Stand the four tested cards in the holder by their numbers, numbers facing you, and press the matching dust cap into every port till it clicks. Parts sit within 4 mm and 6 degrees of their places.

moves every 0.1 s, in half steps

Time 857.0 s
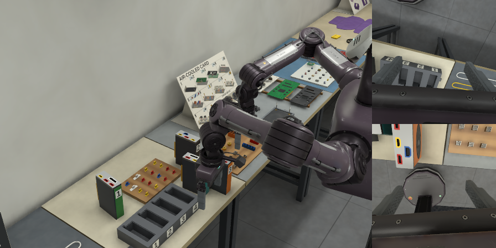C532 R556751611500600500545500589110e619660643 L517729506500600500455500411110e554637443

R503498499 L503498499
B501499496
B505497487
B511494475
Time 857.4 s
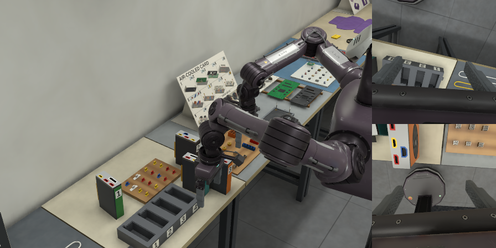C532 R558750614500600500547500588110e621660645 L516729509500600500452500412110e553637446

B516490463
B520487452
B524484442
R505500503 B526482435
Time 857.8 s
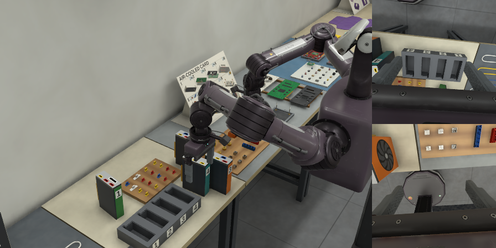C532 R568751637501600500561500579110e633660655 L510729541500600500439500421110e538637469

B528480430
B529480426
B530480425
B529480426
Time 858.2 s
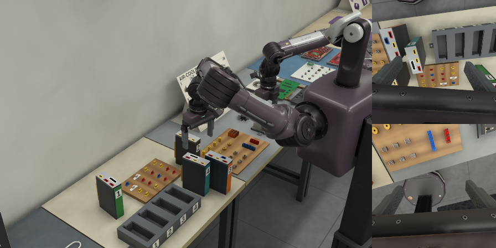C532 R589751666500600500577500564110e657660668 L511729584500600500423500437110e522637507

B528480430
B526482435
B523484442
B519487451
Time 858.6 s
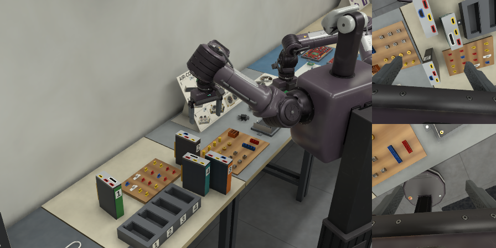C532 R612751686500600500588500548110e680660676 L520729622500600500412500453110e515637545

B515490462
B511494474
B506497487
hold
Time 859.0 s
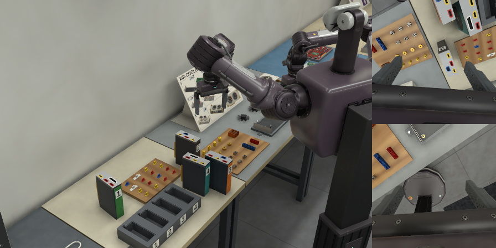C532 R621751692500600500591500542110e690660677 L525729634500600500409500459110e514637561

hold
hold
hold
hold
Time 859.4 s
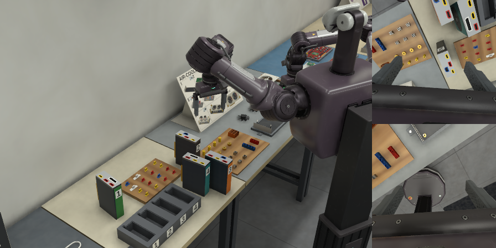C532 R620751691500600500591500542110e690660677 L524729633500600500409500458110e514637561

hold
hold
hold
hold
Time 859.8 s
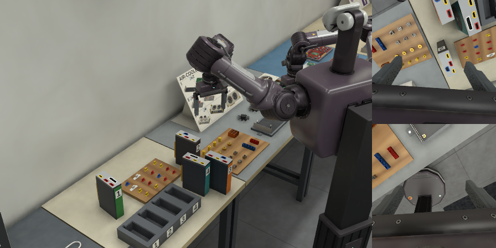C532 R620751691500600500591500542110e690660677 L524729633500600500409500459110e514637561

L502500497
L494502494
L461510472500498500500
L423516446500494500500
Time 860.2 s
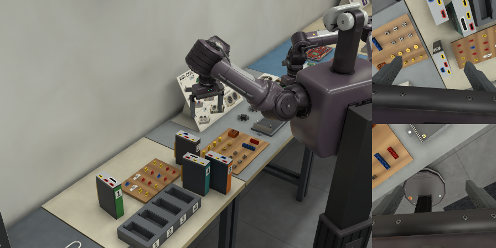C532 R621751692500600500591500542110e690660677 L518731629500600500410500457110e513639558

L406522434500492500500e489522444
L406528434500490500500e496516453
L408528435501490503500e493524458
L410528436499490502500e494524464
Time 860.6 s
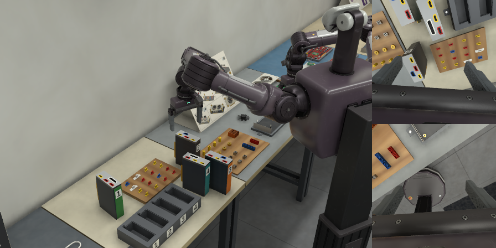C532 R620751691500600500591500542110e690660677 L497737615500600501413501451110e511645546

L411530439499488502500e502506478
L411530439499488502500e502502485
L410528436499490502500e497510489
L412530437499490502500e492518493
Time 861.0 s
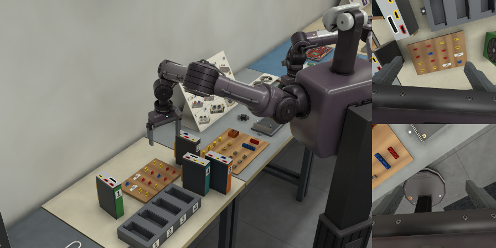C532 R620751691500600500591500542110e690660677 L477745602501600500417501444110e511648540

L412530437501488503500e490518501
L412532437501490503500e486526503
L412532437499490502500e483534509
L413532438500488500460e482530522
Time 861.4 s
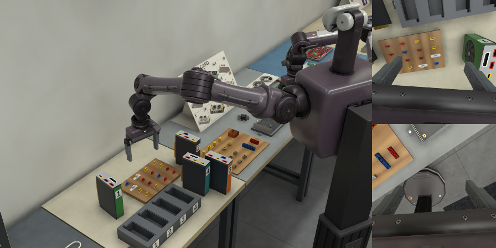C532 R620751691500600500591500542110e690660677 L456752588500600500422500437110e508653540

L414532441500488500460
L414532441499490502460
L422532444501490503500
L431528451501490503460
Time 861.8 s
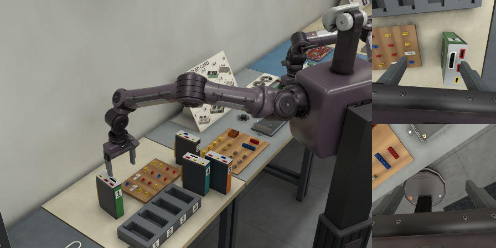C532 R620751691500600500591500542110e690660677 L437760576501600500428501431086e504660547

L447522461499494502467
L461518472499496502500
L477512484
L492506490
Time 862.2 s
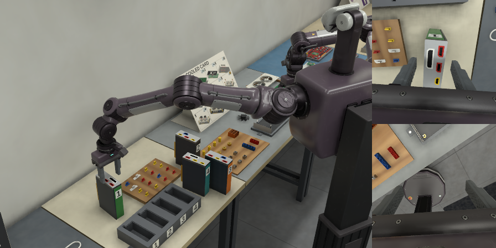C532 R620751691500600500591500542110e690660677 L429764570500600500429500429060e502666554

L500502496
hold
hold
L504496498
L503498499
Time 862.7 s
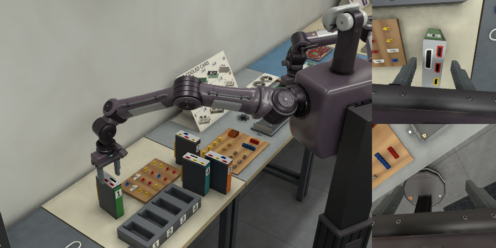C532 R620751691500600500591500542110e690660677 L429765570500600500429500429060e502667555

L495510509
L489524519502500501494
L494532513
L500532504
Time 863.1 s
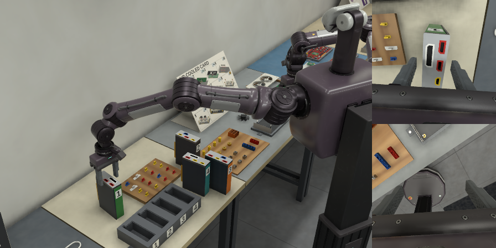C532 R620751691500600500591500542110e690660677 L427770573500600500429500429060e501671559

L504522498e498512511
L507512497e499504509
L505504499
hold
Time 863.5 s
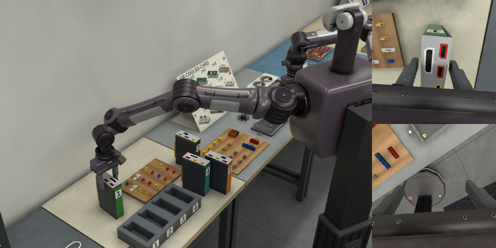C532 R620751691500600500591500542110e690659677 L427774573500600500429500429054e501672560

hold
L504496498500500500476
hold
L505496499
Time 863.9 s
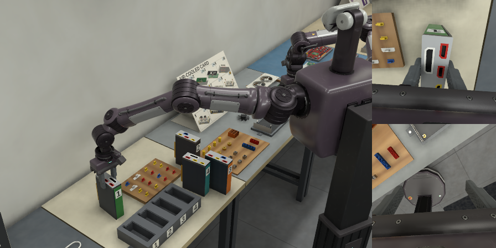C532 R620751691500600500591500542110e690659677 L426774573500600501429500429040e501672560

hold
L505494499
L504484498
L505468496
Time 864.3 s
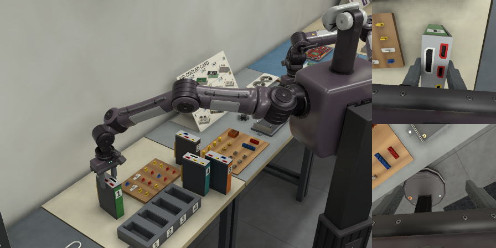C532 R620751691500600500591500542110e690659677 L427773573500600500429500429040e501672560

L516448484500498500500
L531436467499496502500
L537442457501496503500
L539456455502496501500
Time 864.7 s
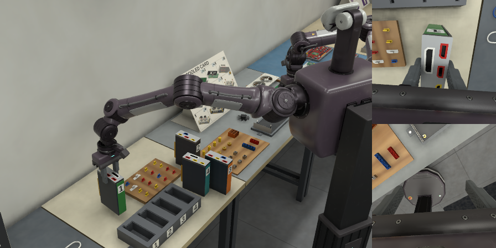C532 R620751691500600500591500542110e690659677 L431763567499600500431499428040e503663549

L539464455501496498500
L537468457500496500500e519474453
L539474455500496500500e525464459
L542474453500494500500e527456467
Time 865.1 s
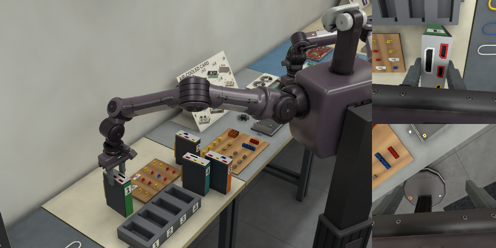C532 R620751691500600500591500542110e690660677 L438757558500600501433500426040e508657537

L548474443500494500500e532454463
L559478428500494500500e539456455
L563490423500492500500e541464455
L558500427500492500500e536474463
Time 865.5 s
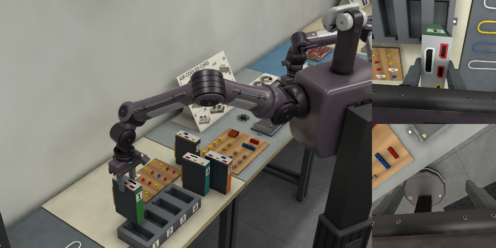C532 R620751691500600500591500542110e690660677 L450754544499600501437500422040e517647526

L547510442498494499500
L534516460
L522518476
L512512488
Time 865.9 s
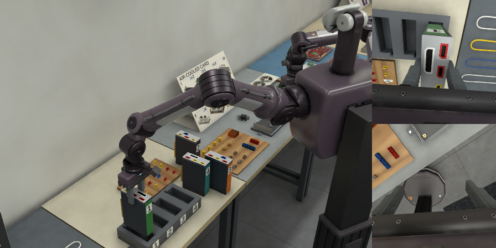C532 R620751691500600500591500542110e690660677 L457758534500600500439500421040e521645522

L508506495
hold
hold
hold
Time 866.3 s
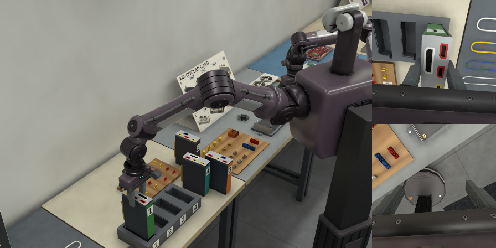C532 R620751691500600500591500542110e690660677 L458760533500600500439500421040e521646521

hold
hold
L503494499
L505492499
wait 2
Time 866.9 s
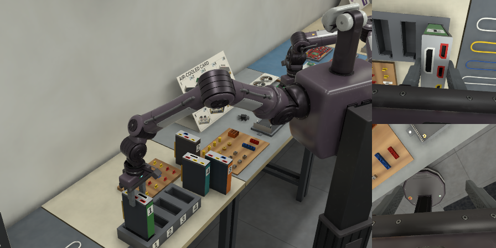C532 R620751691500600500591500542110e690660677 L458759533500600500439500421040e521645521

hold
hold
L503500499
L500504500
L501502498
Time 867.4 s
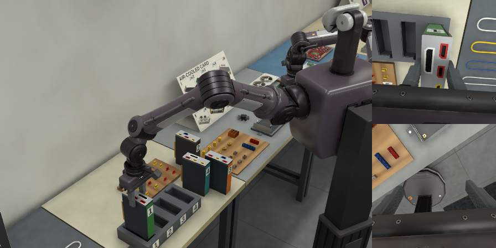C532 R620751691500600500591500542110e690660677 L458760534500600500439500421040e521646521

hold
hold
L504494500
hold
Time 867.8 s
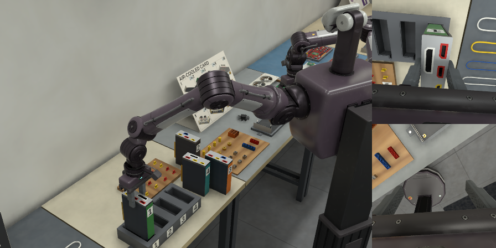C532 R620751691500600500591500542110e690660677 L458761534500600500439500421040e521646521

hold
L503498499
L501502498
L501510498
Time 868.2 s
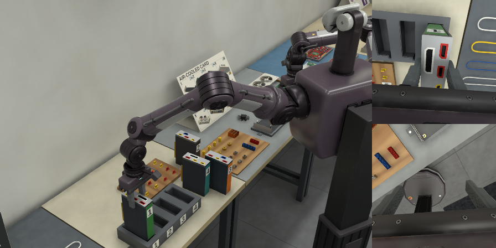C532 R620751691500600500591500542110e690660677 L457762533500600500439500421040e520647522

L503514499
L504508500
hold
hold
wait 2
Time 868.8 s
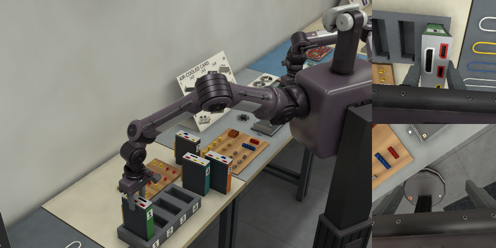C532 R620751691500600500591500542110e690660677 L457764534500600500439500421040e519648522

L504510498
L504526498
L504528500502498501500
L503522499
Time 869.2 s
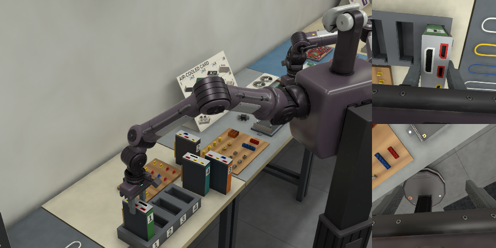C532 R620751691500600500591500542110e690660677 L457769534500600501440500420040e518651521

L504514498
L505510499500500500514
L503504499
hold
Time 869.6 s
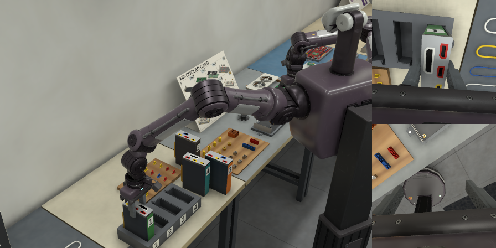C532 R620751691500600500591500542110e690660677 L457772534500600501440501420040e517653522

hold
hold
hold
L503496499
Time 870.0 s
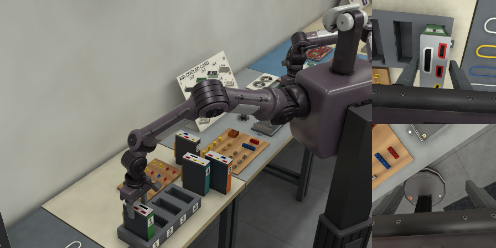C532 R620751691500600500591500542110e690660677 L457772534500600501440500420054e517653522

L504484500
L504466500
L504442498
L508426502
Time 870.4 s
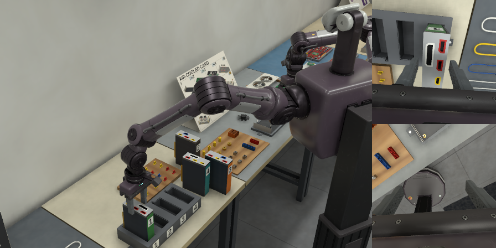C532 R620751691500600500591500542110e690660677 L457765534500600501440500420054e519649521

L527432533500498500500
L552448564
L565468581498498499500
L568484588
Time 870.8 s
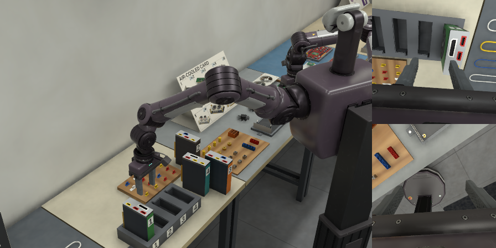C532 R620751691500600500591500542110e690660677 L467754546500600500441500419054e526641520

L568496588500498500500e501494503
L568500588
L569502586
L570504589501498498500
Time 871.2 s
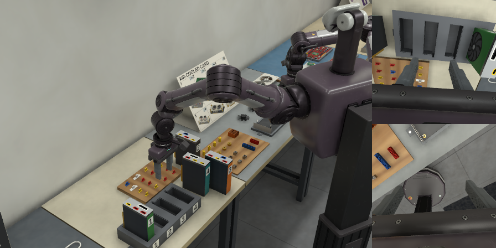C532 R620751691500600500591500542110e689660677 L481754566499600500442499419054e525641520

L570506589
L569508586500498500500
L569512586
L569516586502498501500
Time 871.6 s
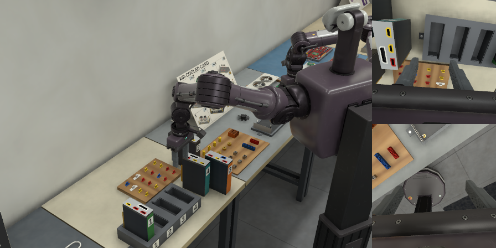C532 R620751691500600500591500542110e689660677 L496756586500600500443499418054e517650524

L564518580
L555520568e450596537
L543522552e460598539
L532522536500498500500e472598527
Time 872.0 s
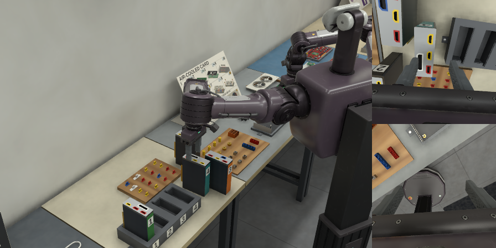C532 R620751691500600500591500542110e690660677 L508761601499600500444500417054e507668531

L517518518e485562517
L509512505e494514510
Le498494508
L504498498
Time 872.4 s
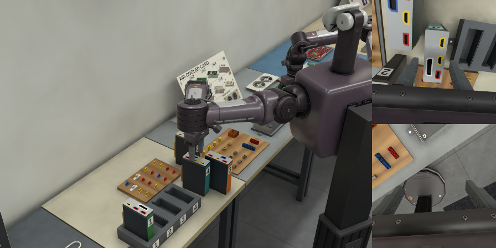C532 R620751691500600500591500542110e690660677 L510764604499600500445500417054e505675534

hold
hold
hold
hold
L504502493e500490504
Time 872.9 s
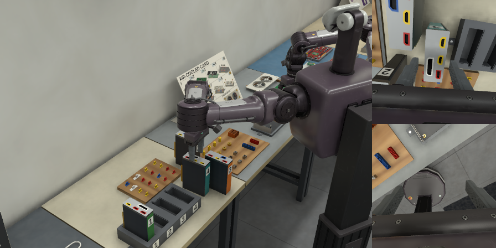C532 R620751691500600500591500542110e690660677 L510764605499600500444500417054e505675534

L504506493e500484504
L501510494e499482509
L501512494e499482513
L503518495e498478515
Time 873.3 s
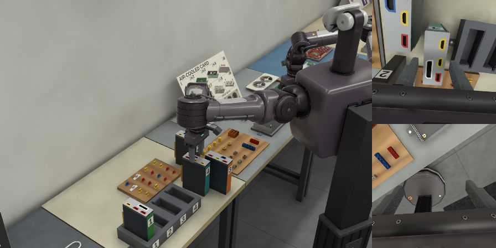C532 R620751691500600500591500542110e690660677 L510767604499600500444500417054e505672535

L502524497501500498500e497484512
L502526497
L502522497
L502514497
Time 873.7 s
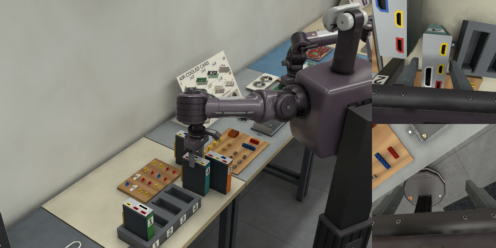C532 R620751691500600500591500542110e690660677 L510772604500600500444500417054e504670538

L502506497
hold
hold
L503498495500500500476
hold
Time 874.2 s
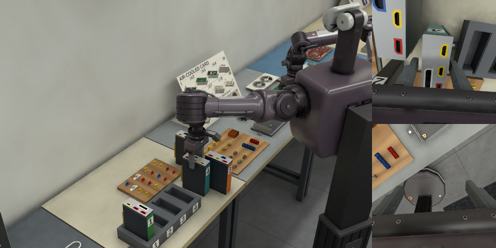C532 R620751691500600500591500542110e690660677 L510774604500600500444500417054e504670538

hold
hold
hold
hold
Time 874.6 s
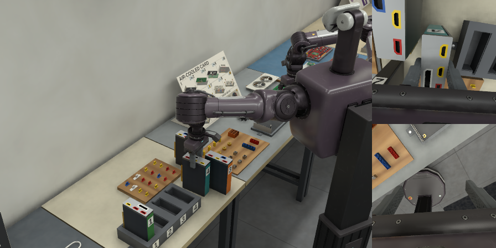C532 R620751691500600500591500542110e690660677 L510774604500600500444500417040e504670538

L502494497
L502484497
L502470497
L496460491e507486485
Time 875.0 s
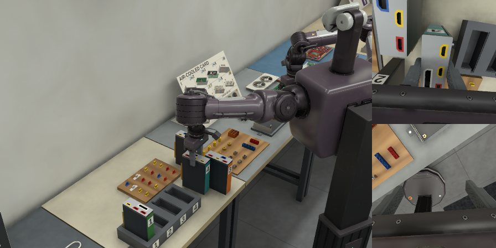C532 R620751691500600500591500542110e690660677 L510770604501600500444500417040e504671537

L492454481e512462484
L488452477499502502500e515446490
L478450463499504502500e526428483
L462448442501504503500e542422465
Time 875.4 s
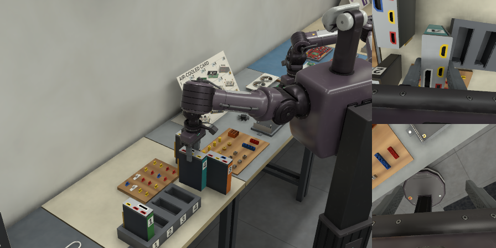C532 R620751692500600500591500542110e690660677 L505761598500600500443500418040e509659533

L453456430502504501500
L455474428500506500500
L461492441
L472506457499502502500
